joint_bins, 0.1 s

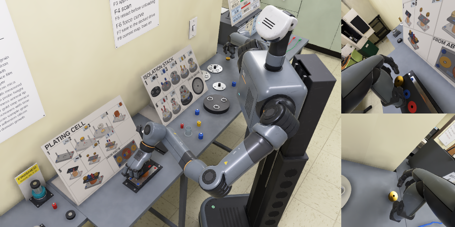R joints -41 51 47 49 69 -38 -1, -41 -883 36, 0 0 -100, 25 -97 0, 24, tips 17 19 108, 26 74 109, 6 44 75, -13 40 67. L joints 47 32 -69 94 21 -96 113, 587 94 65, 1 -1 -100, -72 -70 0, 21, tips 17 -20 107, 26 -72 109, 6 -44 74, -13 -41 66. Torso joints 755. Base. Camera 505 948 1167, -6 -74 -67, -100 8 0

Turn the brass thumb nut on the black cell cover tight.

128 128 128 128 128 128 128 62 128 128 128 128 128 128 128 128 128 128 128 128 127 114 136 112 130 113 150 57 128 128 128 128 128 128 128 128 128 128 128 128 128 128 128 128
